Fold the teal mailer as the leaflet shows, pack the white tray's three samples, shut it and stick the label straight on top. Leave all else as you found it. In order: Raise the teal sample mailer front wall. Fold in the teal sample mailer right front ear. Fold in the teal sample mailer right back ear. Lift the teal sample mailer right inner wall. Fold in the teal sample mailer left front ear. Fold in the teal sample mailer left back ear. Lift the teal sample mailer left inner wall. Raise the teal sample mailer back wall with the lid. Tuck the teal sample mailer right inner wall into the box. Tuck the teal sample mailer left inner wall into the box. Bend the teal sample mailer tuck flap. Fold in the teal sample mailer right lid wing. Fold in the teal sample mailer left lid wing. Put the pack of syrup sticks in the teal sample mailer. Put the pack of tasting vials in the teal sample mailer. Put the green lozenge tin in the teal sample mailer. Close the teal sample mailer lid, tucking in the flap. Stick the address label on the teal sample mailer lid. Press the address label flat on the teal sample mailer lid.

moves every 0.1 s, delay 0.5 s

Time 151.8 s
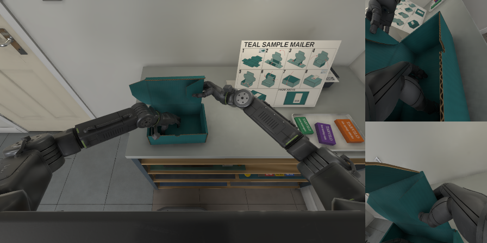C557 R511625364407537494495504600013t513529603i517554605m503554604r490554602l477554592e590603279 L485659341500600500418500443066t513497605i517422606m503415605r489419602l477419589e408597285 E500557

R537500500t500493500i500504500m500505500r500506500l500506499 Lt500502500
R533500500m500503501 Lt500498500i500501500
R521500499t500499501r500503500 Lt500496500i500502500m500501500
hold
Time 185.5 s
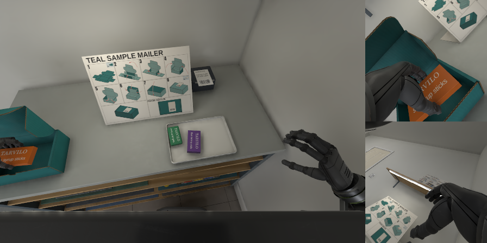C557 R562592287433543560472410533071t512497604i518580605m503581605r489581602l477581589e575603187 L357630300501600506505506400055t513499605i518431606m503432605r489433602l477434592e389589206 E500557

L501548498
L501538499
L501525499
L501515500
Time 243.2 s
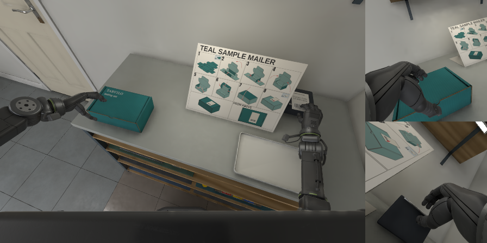C557 R630643356527553580517415550024t513521605i518557605m504558605r490558602l476560592e583621245 L419624343554584508473526407068t512501604i518420605m503420605r490420603l477419589e374573249 E500557

Rt500506500i500494500m500495500r500495500l500494500
Rt500506500i500494500m500495500r500495500l500494500
R500499499t500505500i500495500m500495500r500495500
R500497497t500505498i500497498m500499499r500494500l500496499
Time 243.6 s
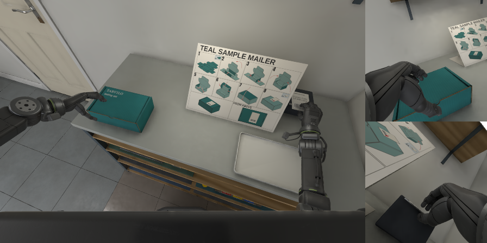C557 R631643358527553580517415551011t513528605i518551605m504551605r490552602l477552592e583620247 L419624343554584508473526407068t512501604i518420605m503420605r490420603l477419589e374573249 E500557

R499494494t501511495i499494497m500498498
R497491490t502516493i499492496m500497497r500497499
R496487485t502516493i499492497m500496498r501495498
R494479481i500491497m500497499
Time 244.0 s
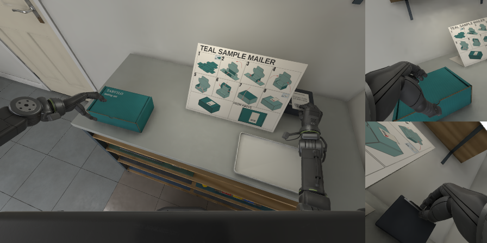C557 R631643358527553580517415551002t513532605i518546606m504547606r490546602l477546592e583620247 L419624343554584508473526407068t512501604i518420605m503420605r490420603l477419589e374573249 E500557

R493474478t501513495i500491496r501495498
R493469477t501510496i499490496
R493465477501500500500m500496498
R493461478505500498500i499490496
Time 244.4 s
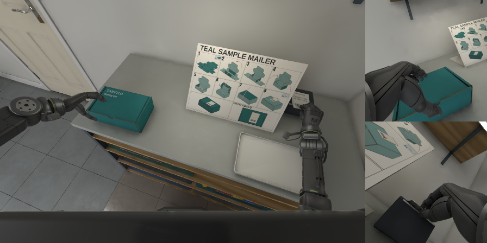C557 R630642356527553580517415551000t513535604i517545605m504545605r489543604l477542591e583621245 L419625343554584507473526407068t512501604i518420605m503420605r490420603l477419589e374573249 E500557

R494460480509500497500
R496471485509500497500
R498483492
hold
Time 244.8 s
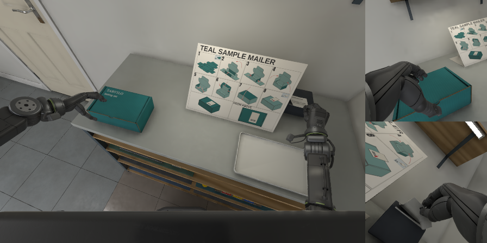C557 R628634351527553580517415551000t513537603i518545606m503546605r490538601l477542591e584621236 L419624343554584508473526407068t512501604i518420605m503420605r490420603l477419589e374573249 E500557

hold
hold
hold
hold
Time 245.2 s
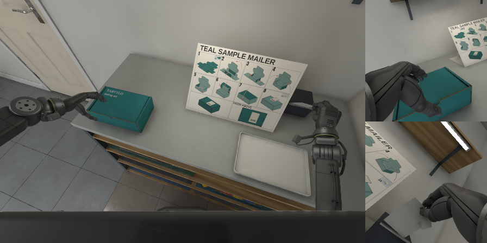C557 R626621344528547584514411544000t513537603i517545606m503545605r490538601l477542591e583621228 L419624343554584508473526407068t512501604i518420605m503420605r490420603l477419589e374573250 E500557

Re505498498
hold
Re511494496
Rt500509497
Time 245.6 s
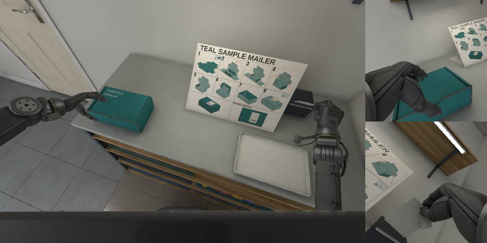C557 R626621344528545584514411543000t513537603i517545606m503545605r490538601l477542591e582621228 L419624343554584508473526407068t512501604i518420605m503420605r490420603l477419589e374573249 E500557

Re513492495
Re514492495
Re517490494
Re519489495
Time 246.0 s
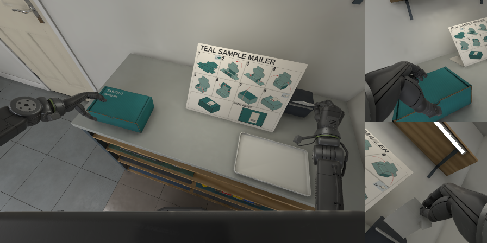C557 R626620344528545585514411543000t513537603i517545606m503545605r490538601l477542591e584620228 L419624343554584508473526407068t512501604i518420605m503420605r490420603l477419589e374573249 E500557

R500499499e523486494
Re528481494
Re536473495
Re544464498
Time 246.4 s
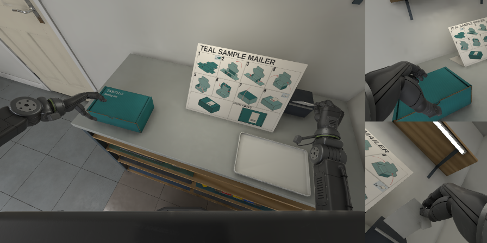C557 R626621344528545585514411543000t513537604i517545606m503545605r490538601l477542591e588618226 L419625343554584508473526407068t512501604i518420605m503420605r490420603l477419589e374573249 E500557

Re551454504
Re543459506
hold
R501501499
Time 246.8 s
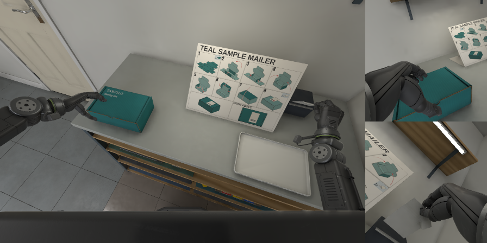C557 R626620344528545585514411543000t513537604i517545606m503545605r490538601l477542591e597612224 L419624343554584508473526407068t512501604i518420605m503420605r490420603l477419589e374573249 E500557

Rt500510496m501495497
hold
hold
R496485478 L510498500500502503500t500499500r500502500l500501501
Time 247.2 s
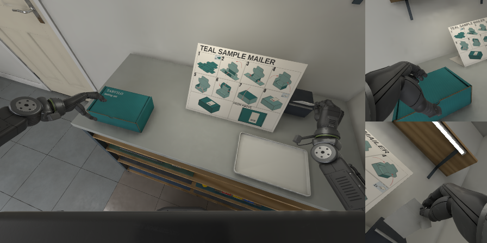C557 R625620344528545585514411543000t513537604i517545606m503545605r490538601l477542591e608602225 L419624343554584508473526407068t512501604i518420605m503420605r490420603l477419589e374573250 E500557

R491471458 L519497502500504506500t500493501i500503500m500502500r500504500l500503502
R481459444500498500500 L527496502501505509500t500497500i500502500r500501500
R472455443501497500500 L530496501501506510500t500495500i500502500r500504500l500504502
R457460456501496499500e493478454 L531496502501506510500t501487500i500506501m500504500e504499517
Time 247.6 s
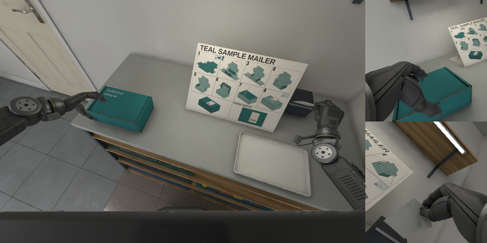C557 R626621344528545585514411543000t513537604i517545606m504545605r490538601l477542591e611599226 L419624343554584508473526407068t512501604i518420605m503420605r490420603l477419589e374573249 E500557

R443469471502495499500e492488471 L531496503500506510500t500497500i500504500m500505500r500504500l500503501
R432481487502493499500 L531496504500506510500i500503500r500503500
R426491499503492499500 L531497504500506511500t500502500i500502499m500504500r500504500l500503500
R423499507503491498500 L531497503501506511500t500498500i500500499m500501500
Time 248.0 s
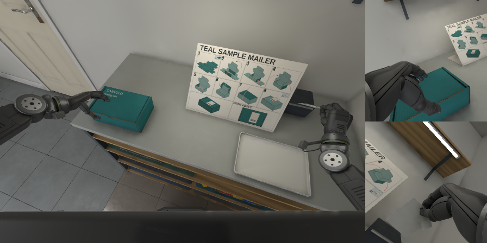C557 R622612332528546584514411544000t513537604i517545606m504545605r490538601l477542591e611591210 L424624344549587506468524408063t512497605i518422605m503422605r490422603l477422591e375572252 E500557

R422504512503490498500 L531496503501505511500t500490499i500503500m500502500r500504500l500503500
R422507515503489498500 L530496502501505510500t500499500m500502500r500502500l500502500
R422508517503489499500 L531496502501505510500t500497500i500504500r500503500l500504500
R422508519503488499500 L530496502501506510500t501489498i500509499m500505499
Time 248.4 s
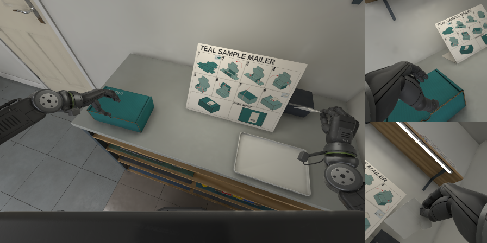C557 R604603323523545586511410543000t513537604i517545606m504545605r490538601l477542591e609590204 L434623345539592502459520411053t513492605i518427606m504427605r490427602l477425592e377573259 E500557

R422508520503487498500 L531496503501506510500t500498500i500504500m500505500r500504500l500503500
R422508522503487498500 L531496503501506510500t500501500i500501500m500501500l500502500
R422508522503487498500 L531496502500506510500t500497500i500503500m500502500r500504500l500503500
R422509523503487498500 L531496502500506511500t500501500i500502500m500502500
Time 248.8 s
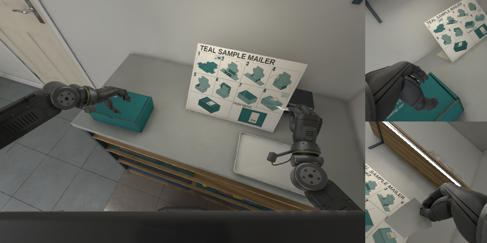C557 R579605327516541590505409541000t513537604i517545606m504545605r490538601l477542591e604601212 L444623346528596501451515414046t513488605i518430605m504429605r490431602l477429592e380576265 E500557

R422509523503487498500t500509496i500489495m500496498 L531497502500506511500t500498500m500501500r500504500l500504500
R422508523503486498500 L531497502501506511500t500489498i500506500m500504500
R426507521503487498500 L530497502501505510500t499500500i500502500m500504500
R446505515502490499500i498491496 L522497501501504507500t500494499i500504500m500503500
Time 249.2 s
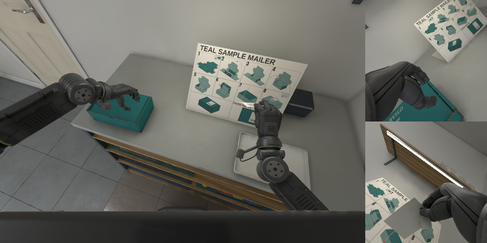C557 R555608333506538592498408538000t513537604i517545606m504545605r490538601l477542591e594614223 L453622347517599500444510417038t513484604i518435605m504433605r490434603l477433592e385580272 E500557

R469502508 Lt500506501i500499500m500502500
Lt500504501
R496499499
hold
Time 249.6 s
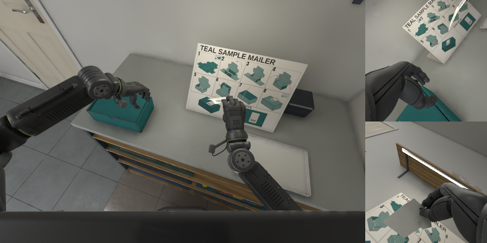C557 R530611341494535593491407535000t513536604i519543605m503545605r490538601l477542591e580622235 L463621348505600500438503421027t513477603i518440605m504436605r490439603l477437592e392582281 E500557

Rt502511497
B501504498
B502514493
B504529485
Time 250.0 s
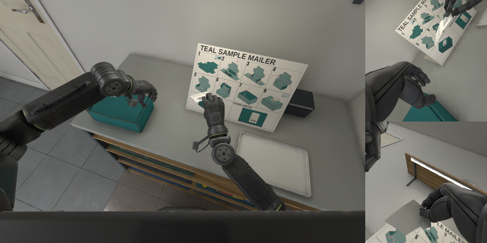C557 R519612344489534593488406533000t512536604i518544605m503545605r490538601l477542591e576624238 L467621348500600500436500423029t513481604i518440605m504439605r490439603l477437592e394583283 E500557

B507542478
B509550474
B509553473
B508550475
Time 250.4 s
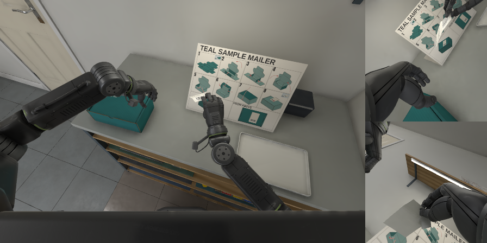C557 R518612344488534593488406533000t512536604i518544605m503545605r490538601l477542591e574624239 L467620348500600500436500423030t512482605i518439605m504439605r490439603l477437592e393583284 E500557

B507541479
B505527486
B502513493
B500509495
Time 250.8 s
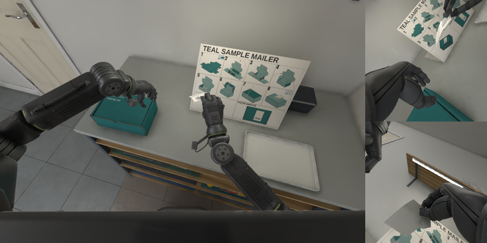C557 R518612344488534593488406533000t512536605i518544605m503545605r490538601l477542591e573624239 L466621349500600500436500423030t512482605i518439605m504439605r490439603l477437592e392583285 E500557

B500519490
B501534482
B502546476
B502553473
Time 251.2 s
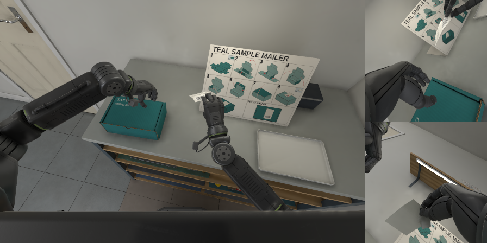C557 R520612344488534593488406533000t512536605i518544605m503545605r490538601l477542591e579624238 L468621348501600500436500423030t512482605i518439605m504439605r490439603l477437592e397583283 E500557

B502553473
B502547476
B502536481
B501522488
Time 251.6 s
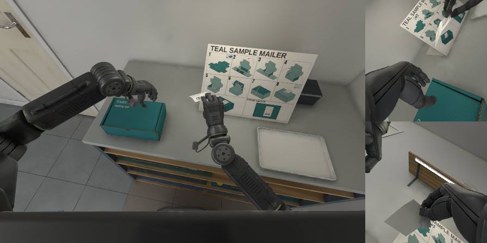C557 R517612344488534593489406533000t512536605i518544605m503545605r490538601l477542591e573624239 L466620348499600500436500423030t512482605i518439605m504439605r490439603l477437592e390583283 E500557

B500510494
B499511494
B497524488
B496539481
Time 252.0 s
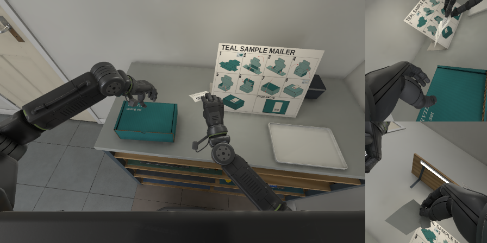C557 R519611344488534593488406533000t512536605i518544605m503545605r490538601l477542591e577624238 L468621349501600500436500423030t512482605i518439605m504439605r490439603l477437592e395583284 E500557

B496549476
B496553474
B496551474
B496543478
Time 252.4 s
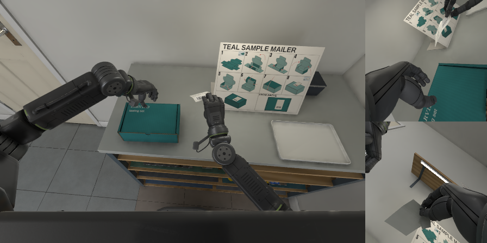C557 R518612344488534593489406533000t512536605i518544605m503545605r490538601l477542591e573624238 L467620348500600500436500423030t512482605i518439605m504439605r490439603l477437592e391583283 E500557

B497531484
Rt502511495 B498515492
B499509495
B497516492
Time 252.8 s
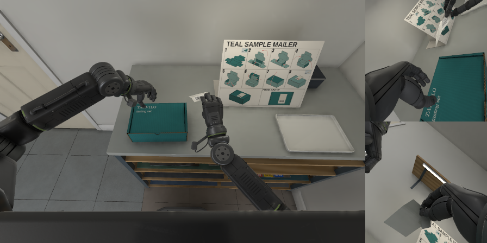C557 R519611344488534593488406533000t512536605i518544605m503545605r490538601l477542591e575624238 L467621349501600500436500423030t512482605i518439605m504439605r490439603l477437592e394583284 E500557

B493531484
B490543478
B489551474
B489553473
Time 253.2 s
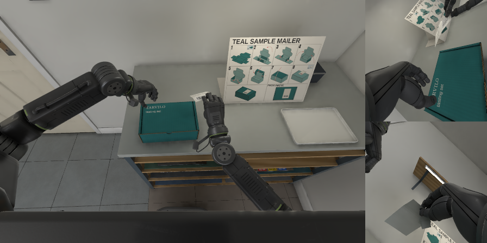C557 R520611344488534593488406533000t513536604i518544605m503545605r490538601l477542591e578624239 L468621349500600500436500423030t512482605i518439605m504439605r490439603l477437592e396583284 E500557

B490549475
B492539480
B495525487
hold
